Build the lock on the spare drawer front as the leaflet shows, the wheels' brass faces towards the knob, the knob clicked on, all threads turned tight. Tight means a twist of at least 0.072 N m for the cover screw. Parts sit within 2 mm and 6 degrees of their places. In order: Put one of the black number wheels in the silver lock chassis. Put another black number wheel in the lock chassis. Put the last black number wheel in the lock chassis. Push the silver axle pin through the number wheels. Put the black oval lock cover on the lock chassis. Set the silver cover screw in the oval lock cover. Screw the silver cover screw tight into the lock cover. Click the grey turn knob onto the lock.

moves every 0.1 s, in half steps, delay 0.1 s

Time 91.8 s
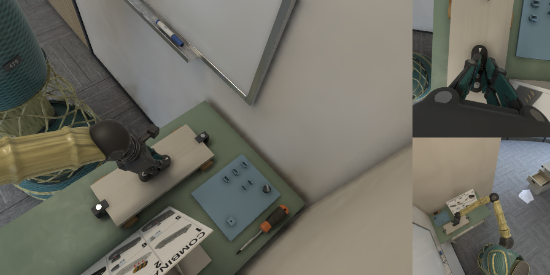C560 R479682331529593523563500422014e361591265

R493502509502418500500
R491502507500416500500
R489502506500412500500
R489502505500416500500
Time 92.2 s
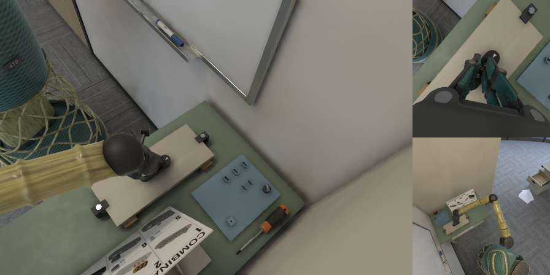C560 R477682333510593536597500474014e366606262

R492502503500428500500
R494500501500458500486
R502500502500506502500
R506500503500548502500
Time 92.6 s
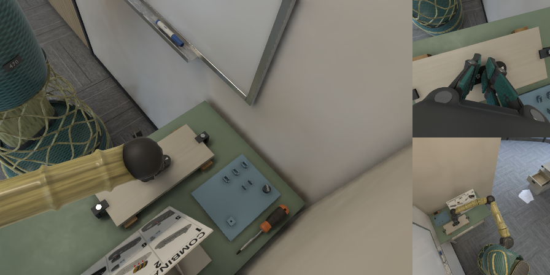C560 R475682333494592538599500515010e370610263

R510500499500574500500e466462495
R512500498500588500500
R513500496500590500500
R511500495500584502500
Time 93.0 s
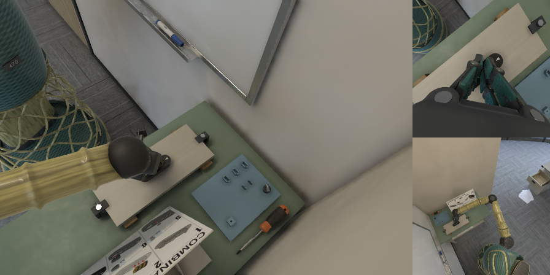C560 R477683332516593535591500459008e362600263

R511500494500580502500
R509500493500576500500
R507500493500574500500
R507500491500572500500
